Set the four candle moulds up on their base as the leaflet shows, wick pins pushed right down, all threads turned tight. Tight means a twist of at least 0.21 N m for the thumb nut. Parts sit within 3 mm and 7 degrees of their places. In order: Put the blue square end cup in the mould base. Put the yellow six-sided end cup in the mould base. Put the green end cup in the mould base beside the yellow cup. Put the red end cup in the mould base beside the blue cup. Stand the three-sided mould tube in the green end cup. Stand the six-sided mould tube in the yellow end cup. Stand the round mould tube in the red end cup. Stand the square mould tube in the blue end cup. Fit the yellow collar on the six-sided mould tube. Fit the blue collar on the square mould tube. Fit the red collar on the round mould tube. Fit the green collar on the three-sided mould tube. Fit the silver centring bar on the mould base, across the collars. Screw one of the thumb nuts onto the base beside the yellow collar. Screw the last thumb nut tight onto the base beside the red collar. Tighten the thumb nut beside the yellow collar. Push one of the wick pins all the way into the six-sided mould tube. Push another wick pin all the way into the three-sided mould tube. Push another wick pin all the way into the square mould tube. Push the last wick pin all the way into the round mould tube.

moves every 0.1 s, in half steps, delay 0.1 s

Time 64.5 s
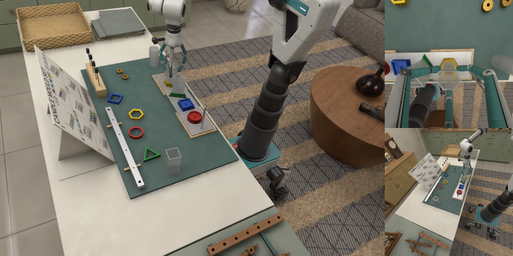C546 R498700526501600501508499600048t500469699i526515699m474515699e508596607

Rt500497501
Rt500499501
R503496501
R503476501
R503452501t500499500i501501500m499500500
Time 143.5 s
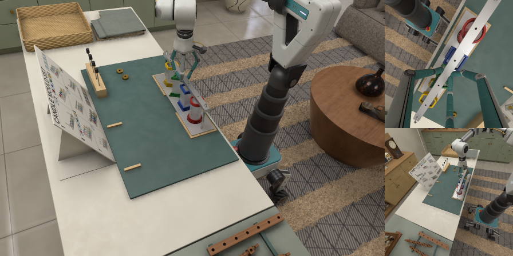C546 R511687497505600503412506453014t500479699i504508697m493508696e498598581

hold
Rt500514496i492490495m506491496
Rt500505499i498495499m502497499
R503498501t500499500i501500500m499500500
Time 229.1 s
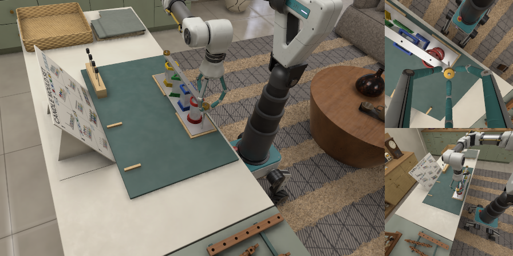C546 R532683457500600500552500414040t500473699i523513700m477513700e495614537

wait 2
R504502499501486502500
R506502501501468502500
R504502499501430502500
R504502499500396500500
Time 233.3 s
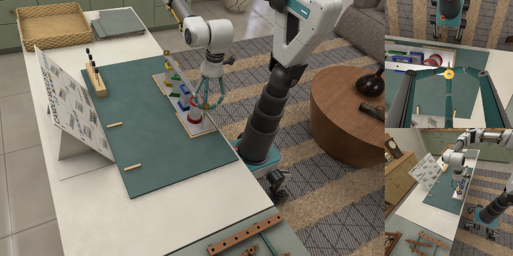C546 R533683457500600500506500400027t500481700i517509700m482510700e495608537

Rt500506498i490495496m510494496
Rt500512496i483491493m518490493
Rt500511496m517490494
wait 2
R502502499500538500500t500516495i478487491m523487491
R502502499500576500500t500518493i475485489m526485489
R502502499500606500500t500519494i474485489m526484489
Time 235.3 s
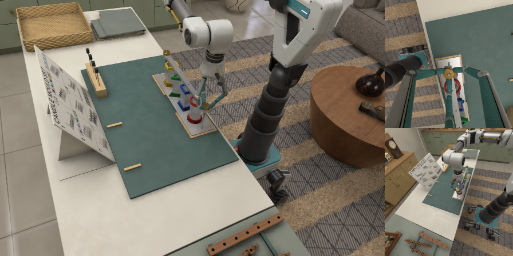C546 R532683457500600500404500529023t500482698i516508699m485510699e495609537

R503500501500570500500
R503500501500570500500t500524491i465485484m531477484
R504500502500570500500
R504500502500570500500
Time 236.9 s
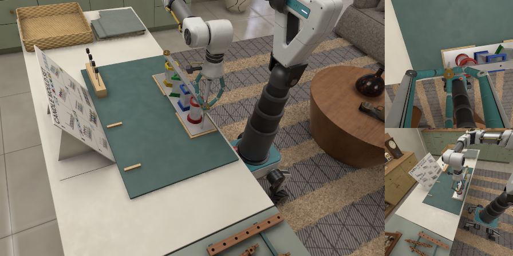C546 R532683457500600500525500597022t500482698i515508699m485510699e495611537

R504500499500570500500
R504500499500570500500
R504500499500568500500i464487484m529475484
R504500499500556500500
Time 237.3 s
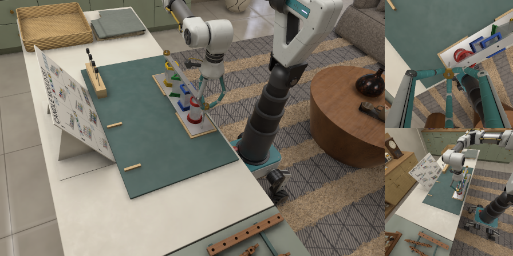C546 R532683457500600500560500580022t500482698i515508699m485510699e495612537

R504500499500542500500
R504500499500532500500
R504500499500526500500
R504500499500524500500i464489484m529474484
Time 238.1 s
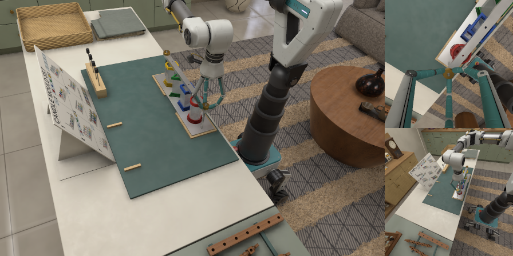C546 R532684457500600500585500553022t500482698i515507699m485510699e495612537

R504500499500524500500
R503500498500524500500
R503500498500524500500i463490484m528473484e500492500
R503500498500524500500
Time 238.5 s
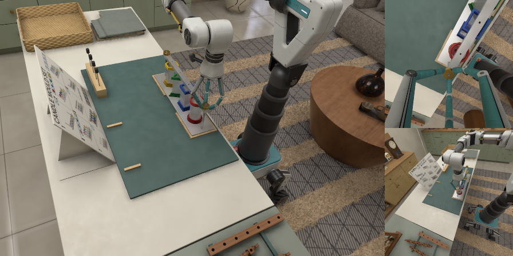C546 R532684457500600500591500542022t500482698i515507699m485510699e495613537

R504500499500524500500
R504500499500524500500
R503502498500500500500
Ri463491484m527471484
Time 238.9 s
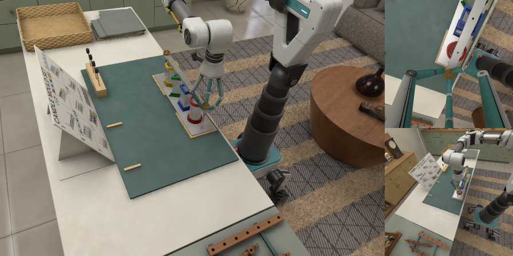C546 R532684457500600500595500531022t500482698i515507699m485510699e495612537

hold
hold
hold
Rt500523491i466488485m529475485
R503500498t500511496i483496494m513487494
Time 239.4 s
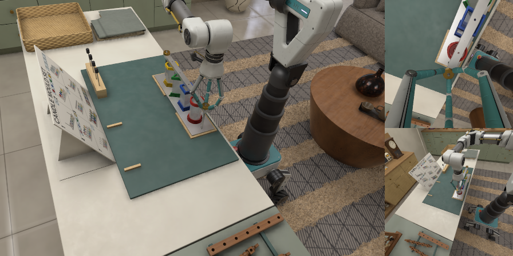C546 R532684457501600500594499535023t500482698i515507699m484510699e495612537

Rt500499500i500500501m500500501
Ri501501500m499500500
Rt500499500m498500500
Rt500499500i500502499m498500499
Rt500497500i501502500m497501500
Rt500494500i506505500m495502500
Ri505504500m496502500
Rt500498501
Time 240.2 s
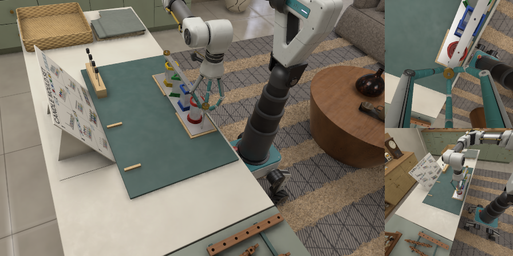C546 R532683457501600500594500535033t500477699i519510699m480512699e495612537

Rt500500501
hold
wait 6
R501478504500490500500
R496456512500476500500
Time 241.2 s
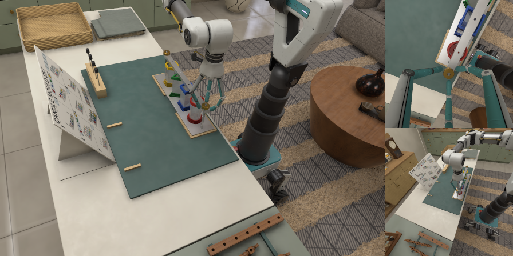C546 R532683457501600500594499535039t500474700i523513699m478513699e495612537

R483440540500448500500
R467442570500424500500
R451452600498408501500
R445464616498402501500
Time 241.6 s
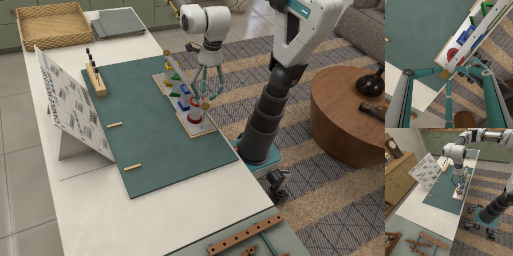C546 R529675464501600500580500560039t500474700i523513699m477513699e494608543

R441474625501402502500
R440480626501404502500
R438486627501406502500
R438490627501408502500
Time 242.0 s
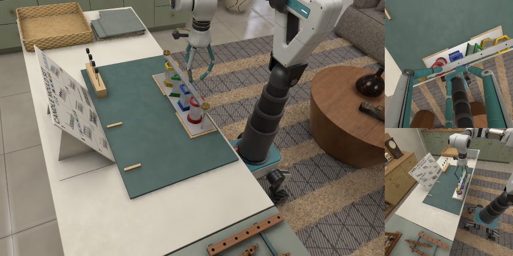C546 R519670483500600499538501592039t500474700i523513699m477513699e494606566

R437494626501408502500e543492652
R437496626501408502500
R437500626500408500500
R438504627502408499500
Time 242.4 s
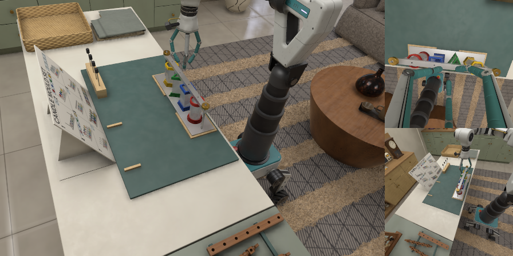C546 R509669504500600499489501599039t500474700i523513699m477513699e501606589

R439508629503406501500
R441514628501402502500
R443520624501400502500
R446528615501400502500
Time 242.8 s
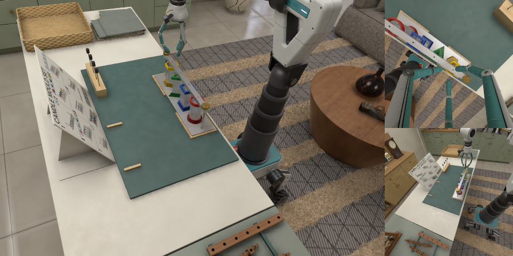C546 R499670524501600499441501581039t500474700i523513699m477513699e511607609

R458538592501408502500
R471542565501422502500
R483534535501448502500
R494520516
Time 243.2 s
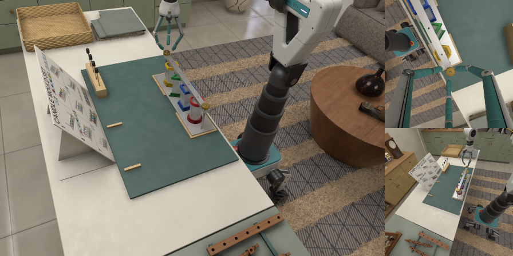C546 R492676539501600500410501545039t500474700i523513699m477513699e522608621

hold
hold
hold
hold
R503514498
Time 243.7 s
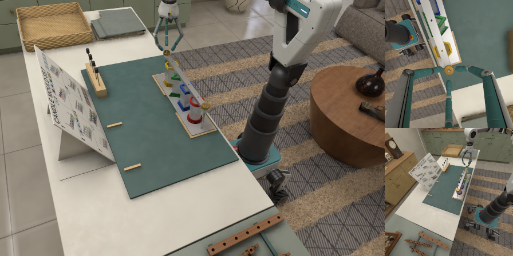C546 R491677540500600500407500537039t500474700i523513699m477513699e523608623

R503526498
R503532498
R503526498
R502520499
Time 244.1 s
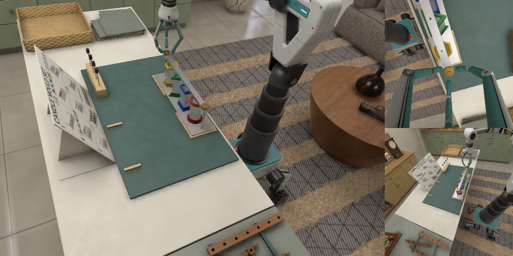C546 R491681540500600500407500537039t500474700i523513699m477513699e523609623

R502516499
R502512499
hold
hold
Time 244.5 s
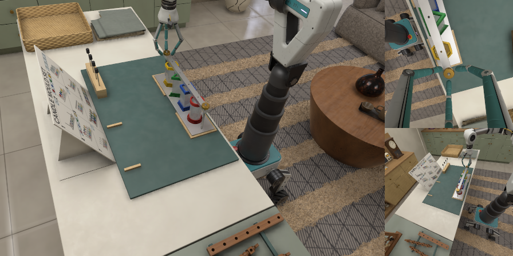C546 R491683540500600500407500537039t500474700i523513699m477513699e523610623

Rt500503500i498499500m502499500
Rt500505500i496498500m504498500
Rt500505500
Rt500505500i496498500m504498500
Rt500505500i496498500m504498500
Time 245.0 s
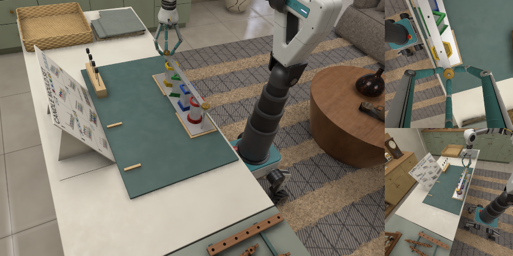C546 R491683540500600500407500537031t500479700i520512699m481511699e523610623

Rt500501500i496498500m504498500
Ri496498500m500499500
Rt500505499i496497499m504497499
Rt500512496i489493496m512493496
R504502499t500517494i483490493m519489493
Rt500514496i486492495m515491495
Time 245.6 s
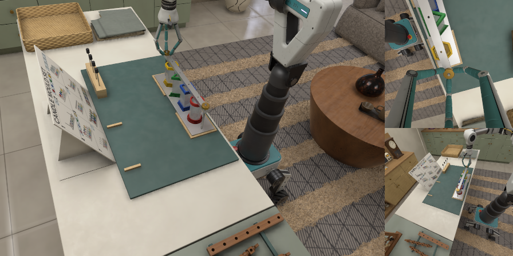C546 R491683540500600500407500537024t500482699i516509699m484510699e523610623

Rt500512496i487492495m514491494
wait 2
R503500501500544500500t500517495i481488492m520487492e504492502
R503500501500590500500t500519494i479487491m522486491
R502500499500628500500i478487491m522485491
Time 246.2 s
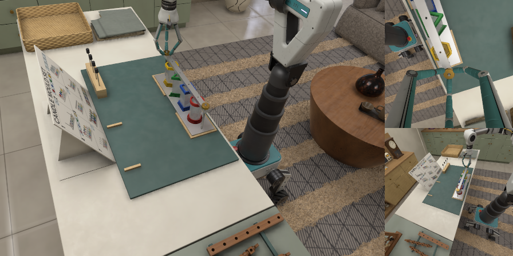C546 R491683540500600500412500547023t500482699i516508699m485511699e523609623

R502502499500644500500t500520493i474489490m521482490
R502500499500648500500t500523491i469489487m522479488
R502500499500650500500t500525490i466488485m525476486
R502500499500650500500t500526490i464488484m526475485e504492507
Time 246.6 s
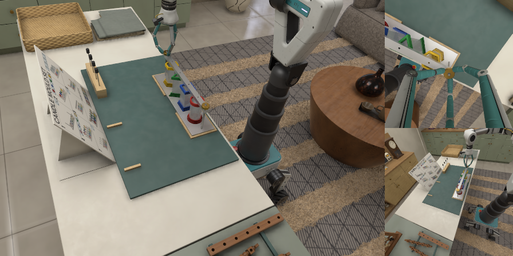C546 R491684540500600500469500595023t500483699i517506699m487512699e523609623

R502500499500648500500m526474485
R502500499500628500500
R502500499500604500500i464489484m525473485
R503500501500586500500
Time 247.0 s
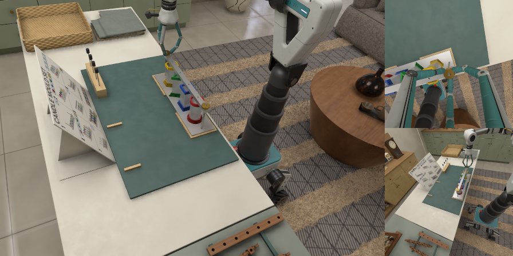C546 R491684540500600500543500590022t500483699i517506699m487513699e523609623

R504500499500574500500i463491485m524471485
R504500499501558502500
R504500499501544502500i463492485m524469485
R503500498500532500500
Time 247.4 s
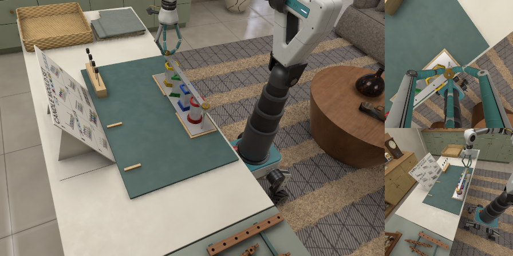C546 R491684540500600500573500568022t500483699i517506699m487513699e523609623

R503500498500498500500i462493485m523468485
hold
Ri462494484m522467484
hold
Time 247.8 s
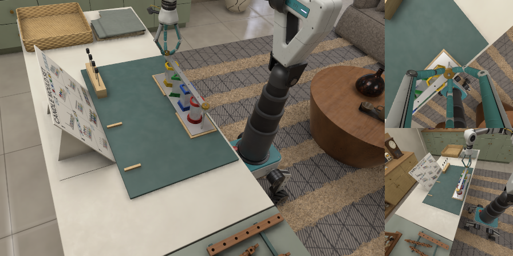C546 R491684540500600500575500566022t500483699i516507699m486512699e523609623

hold
Rt501522492i468492487m522472487
Rt500509497i486498496m509489496
Rt500499500i501500500m500500501
R503498498t500499500i501501500m499500500
Rt500499500i501501500m498500500
R503500501t500498500i500502500m497500500
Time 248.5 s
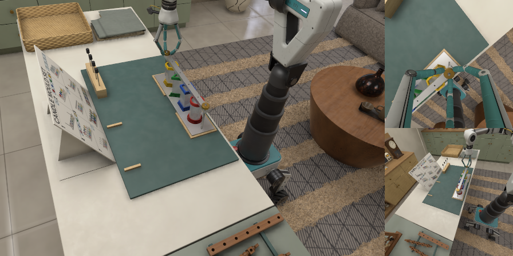C546 R491683540500600500574500567027t500481699i519507699m485513700e523609623

Rt500496500i502503500m496501500
Rt500494500i504505500m494501500
hold
Rm497500500
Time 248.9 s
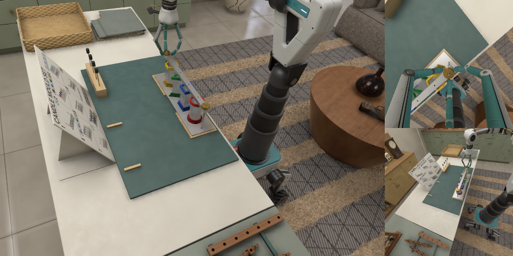C546 R491683540500600500574500567037t500475699i522512699m479514699e523609623

hold
Rm499499500
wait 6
R496476498
R486454497
R451442494
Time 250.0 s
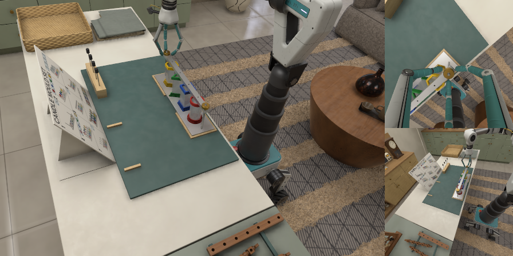C546 R491683540500600500574500567040t500474699i523513699m477513699e523609623

R413446492t500502500i498499500m503499500
R382456489t500504500i496498500m504498500
R364468487m504498500
R358478488t500504500i496498500m504498500e450492439
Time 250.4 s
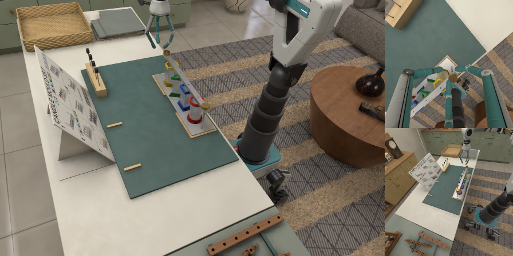C546 R480674539500600500574500567035t500476699i521512699m479512699e519608619

R355484488t500501500m503498499e448490432
R354490489t500509498i488493497m513493496
R354494489t500501500i499500500m502499500
R354498489t500507498i491495497m509495497
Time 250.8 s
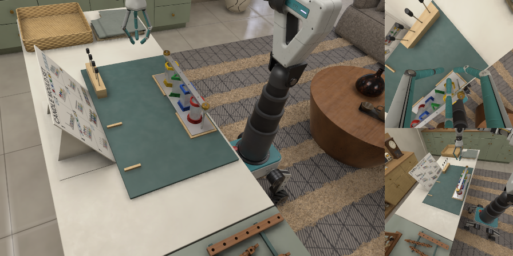C546 R457671538501600500574500567023t500481699i516509699m486509698e510607608

R355504488t500497502i505503502m494503503
R355508488m495503502
R357514487
R370518488
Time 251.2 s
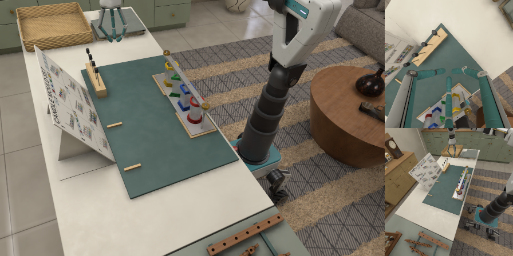C546 R433671536501600499574500567021t500482699i515508699m486508699e502607592

R385522490
R404528492
R426538494
R450542497
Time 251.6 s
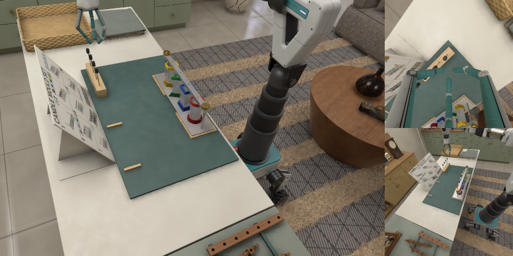C546 R412674535501600499574500567025t500481700i517509699m484510700e495606570

R474534498
hold
hold
hold
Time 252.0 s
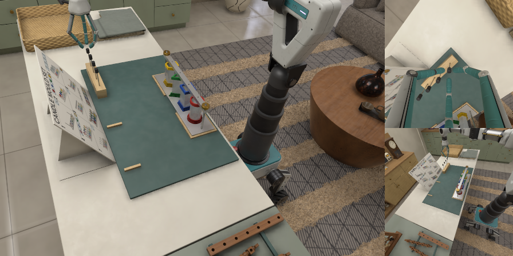C546 R405680534501600499574500567025t500481700i517510699m484510700e494607554

hold
hold
hold
R511514502
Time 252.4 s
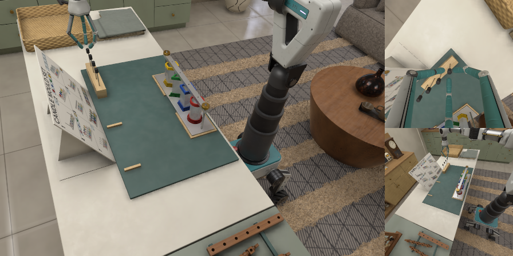C546 R405680534500600500574500567025t500481700i517510699m484510700e494607553

R514526503
R514534503
R511534502
R510524501
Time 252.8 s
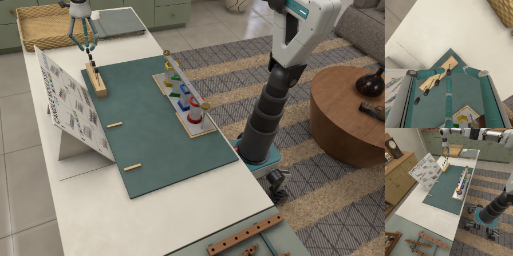C546 R405684535500600500574500567025t500481700i517510699m484510700e494609556

hold
hold
Rt500504500i498499500m503498500
Rt500506500i496498500m505497500
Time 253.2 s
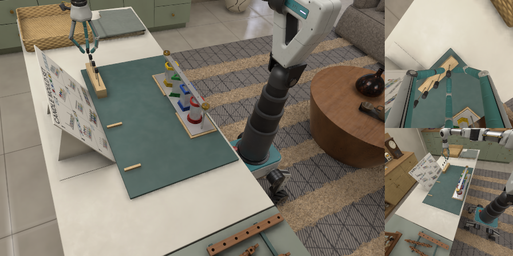C546 R405686535500600500574500567025t500481700i517510699m484510700e494611556

Rt500506500
Rt500506500i496498500m505497500
Rt500506500i496497500m505497500
Rt500506500i496497500m505497500
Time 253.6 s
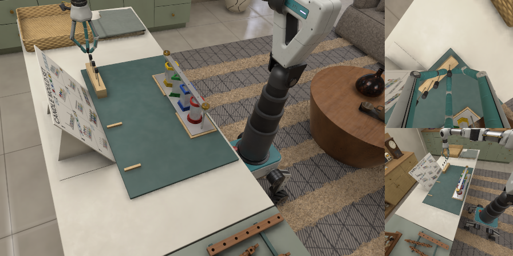C546 R405686535500600500574500567012t500489700i512507700m489506700e494611556

Rt500505498i494497498m506496498
Rt500514494i483490492m517490492
Rt500522490i472484486m528483485
Rt500524489i469482484m531482483
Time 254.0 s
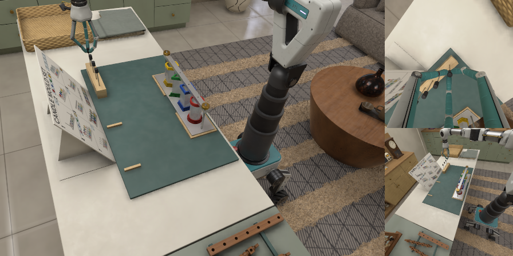C546 R405686535500600500574500567008t500492699i511507699m491505700e494611556

Ri469482484
Rt500522490m530484484
hold
hold
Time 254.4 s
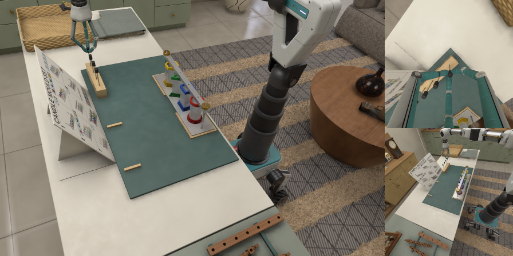C546 R405686535500600500574500567007t500493698i511507699m492505699e494611556

hold
R507474500
R509444499
R513408498500506500500
R522388497500514500500t500521491i470482484m531484484
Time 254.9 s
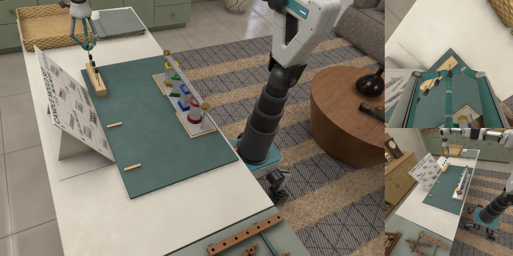C546 R405681534500600500574500567007t500493698i511507699m492505699e494609557

R541392497500522500500
R564406496500530500500
R586422496502538499500
R609430495501544497500
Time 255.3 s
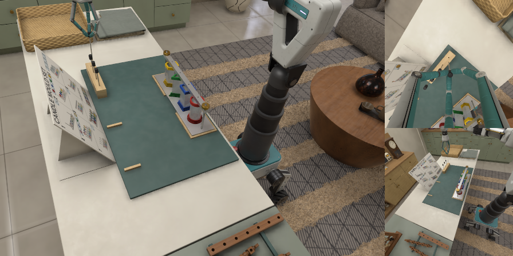C546 R411665534499600500582500557007t500493698i511507699m492505699e494602566

R628438490501548497500
R641446488499548498500i469482484m531485484
R646452490499550498500
R649458490501550497500
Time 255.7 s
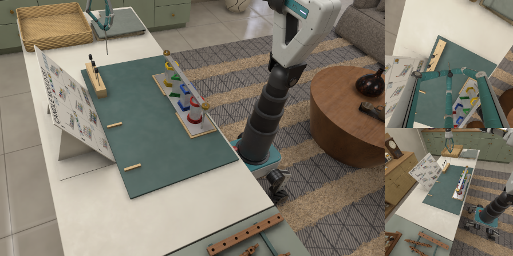C546 R430655532499600500594500534007t500493698i511507699m492505699e499600585

R650462487499550496500
R651468486499548496500e532492563
R651470486499548496500
R653474488501548497500
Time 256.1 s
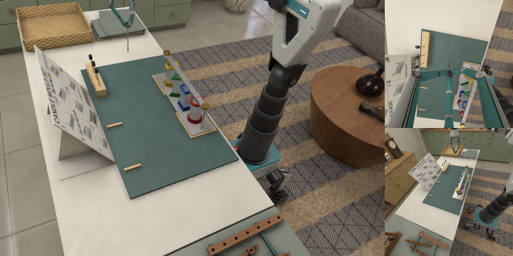C546 R453649531500600500600500508007t500493698i511507699m492505699e505600598

R651480486501550497500t500520491m532486483
R649484486501552497500
R644488486499552496500
R638490488499552496500
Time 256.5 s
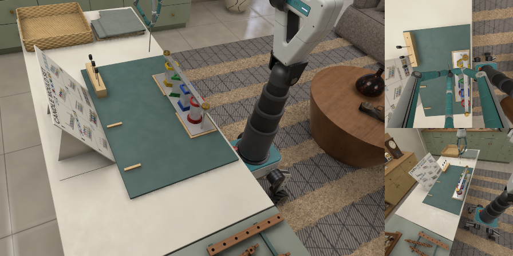C546 R477646529500600500598500480007t500493698i512506699m493506699e509599606

R622500489501550497500t500520492i467483483
R595510492501546497500t500519492i466485483m529483484
R568516494501536497500i464489483m526480485
R538514496501524497500t501515494i458497482m518474488
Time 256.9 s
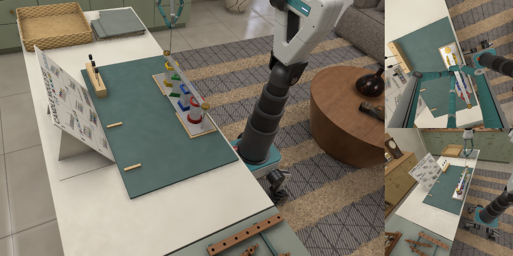C546 R495645527500600500589500455006t500502695i507489694m506513695e512599609

Rt500508497i485506497m508478492
Rt500507498i487507499m506478493
Rt500508498i485506498m507478493
Rt500509497i484506497m508477492
